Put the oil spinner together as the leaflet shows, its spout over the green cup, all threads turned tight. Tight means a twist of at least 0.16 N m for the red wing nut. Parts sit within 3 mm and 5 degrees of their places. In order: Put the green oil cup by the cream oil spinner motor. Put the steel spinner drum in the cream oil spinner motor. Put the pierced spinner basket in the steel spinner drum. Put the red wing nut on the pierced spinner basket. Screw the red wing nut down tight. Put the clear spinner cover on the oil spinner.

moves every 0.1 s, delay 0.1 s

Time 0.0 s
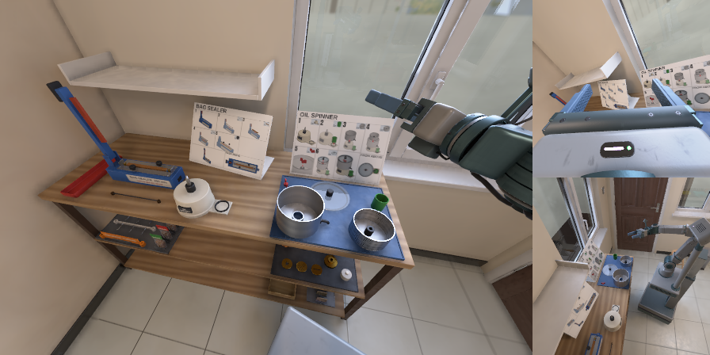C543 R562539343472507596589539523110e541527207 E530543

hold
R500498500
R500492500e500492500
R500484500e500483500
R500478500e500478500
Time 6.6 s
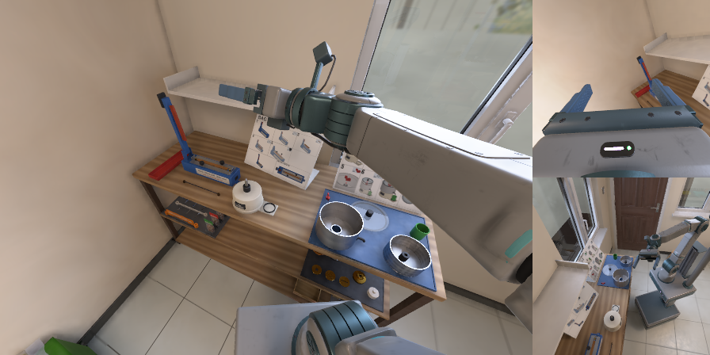C543 R479539356420507559557539572110e545527235 E493543

E407500
E443500
hold
hold
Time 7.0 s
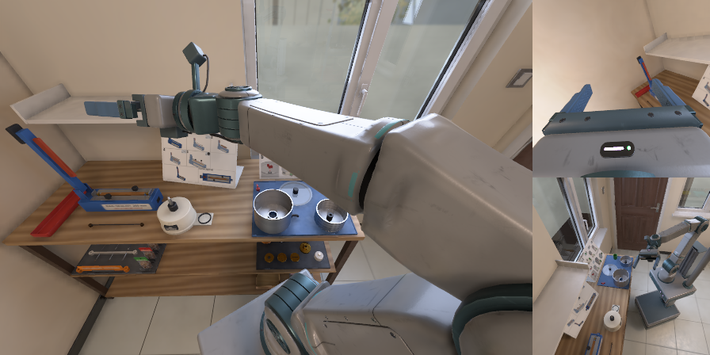C543 R433539338403507524525539588110e539527251 E470543

hold
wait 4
R500501501
R500503503500501499500
R499507506500501497500
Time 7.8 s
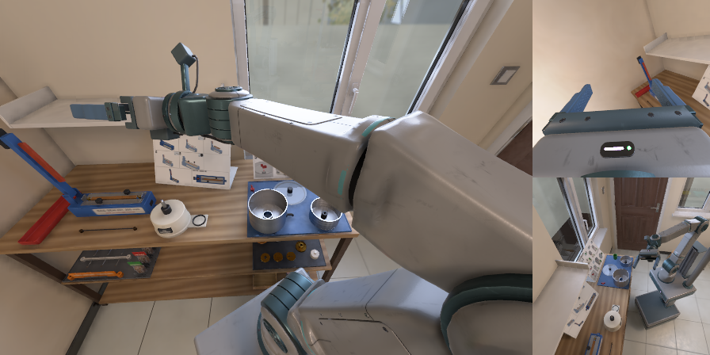C543 R430539337403507522523539589110e539527252 E469543

R499510509501502496500e491497502
R499514513501503495500e488497502
R499518516501504493500e486496503
R500521520501504492500e484496506
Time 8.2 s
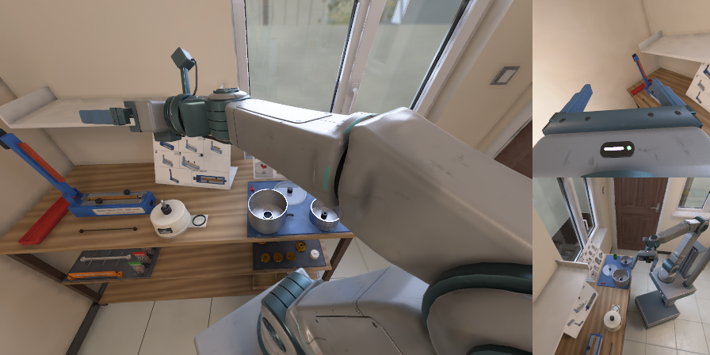C543 R430543340404512525528537589110e536526253 E469543

R501525524500505491500e482495508
R503529527500505490500e480495510
R505531529500505489500e480494513
R508535532500506488500e479495515
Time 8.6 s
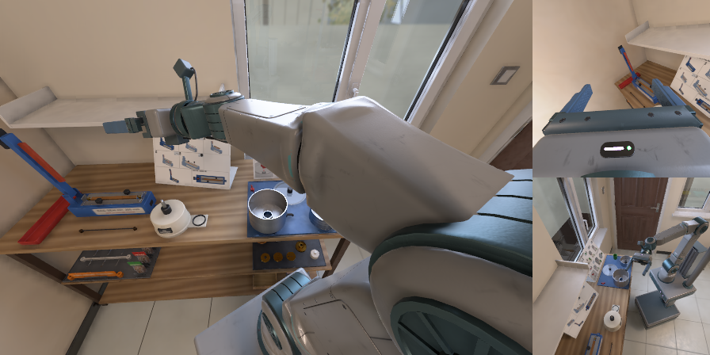C543 R430553350408524532538532587110e528524256 E469543

R512538535499506487500e479495518
R516540536499506486500e480496521
R520542538498506486500e481496524
R524544538498506487500e483497528
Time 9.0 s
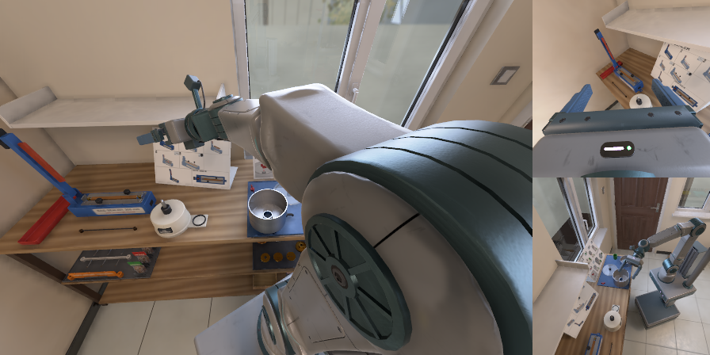C543 R435569364417541538550525583110e520522264 E469543

R528545538497506487500e487498531
R533546537496506487500e490499533
R537546536496506487500
R542547535496506488500
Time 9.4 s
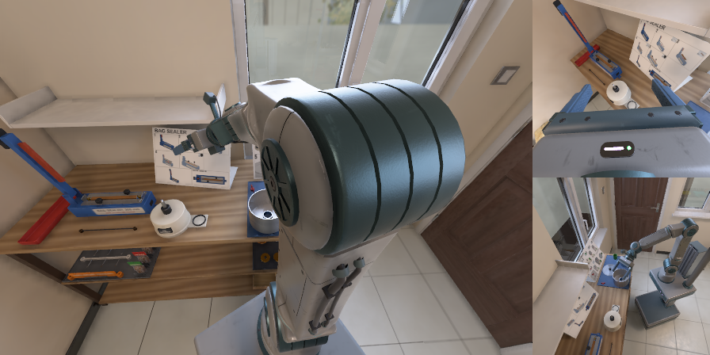C543 R447588380430557542561518577110e514521277 E469543

R545546532495505489500
R548545530495505490500e510505538
R550543527495505491500e517507537
R555543524495505493500e524509537
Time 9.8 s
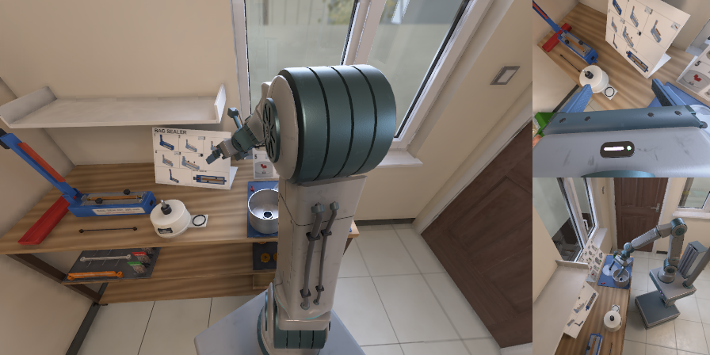C543 R465607393443570543568512572110e514523293 E469543

R555541521495504494500e528510534
R553536517496504495500e531511529
R553533514497504497500e536513525
R554530512498504498500e539515520
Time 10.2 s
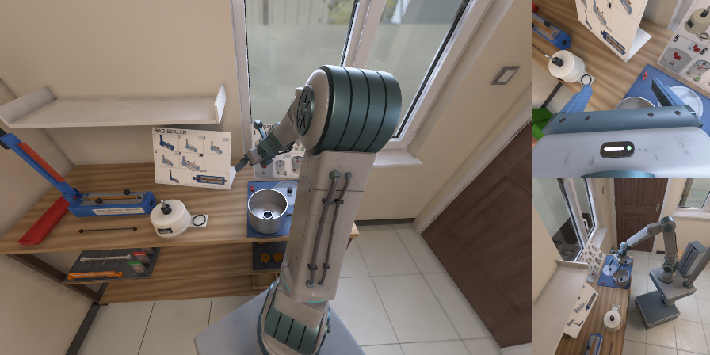C543 R487624402452578541574511567110e526527307 E469543

R554527510499504499500e542516515
R552524508499504499500e544517510
R551520506500504500500e545518505
R550517505502504501500e545518499
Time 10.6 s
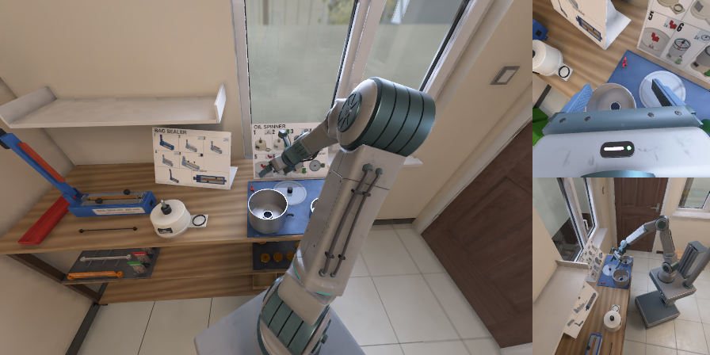C543 R510636406456580541578511562110e544533314 E469543

R549514503503504501500e544519494
R548511502504505501500e543519490
R547508501504505501500e541519486
R545506500505505501500e539519483
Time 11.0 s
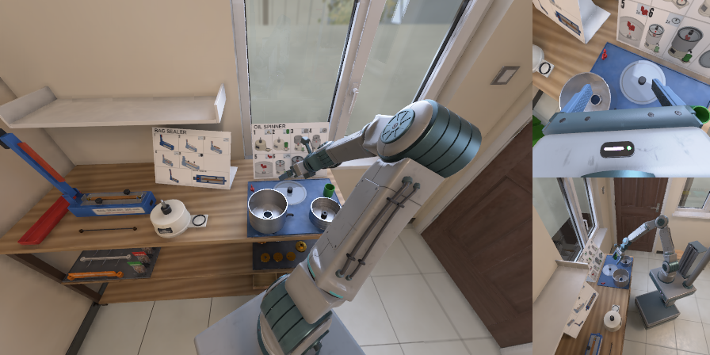C543 R530642408457577547581510558110e562541312 E469543

R543504500505505502500e535519481
R541502499506505501500e532519479
R540500498506505501500e529518477
R538498497506505501500e526517476
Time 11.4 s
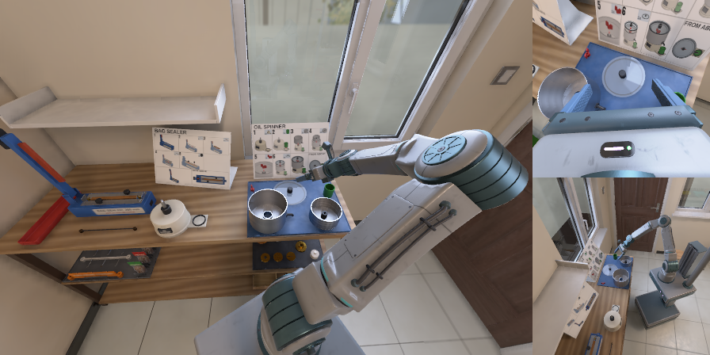C543 R549644408460573555585507552110e577549304 E469543

R535497496506505500500e522515477
R531497496505504500500e519514478
R527497496505504500500e516513480
R525497496504504500500e513511482
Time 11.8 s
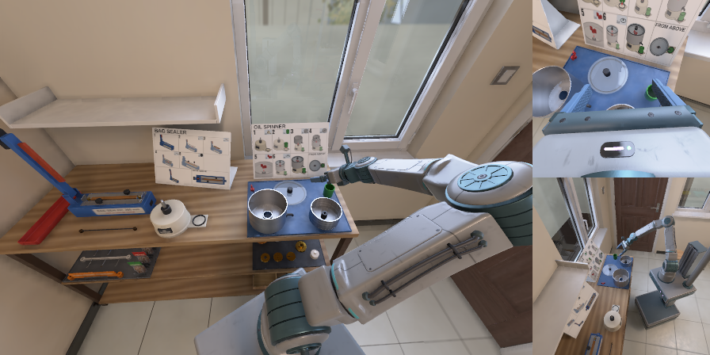C543 R564643406463568564588504547110e587556295 E469543

R521497496504503500500
R517497497503502500500
R512498498503502500500
R508498498
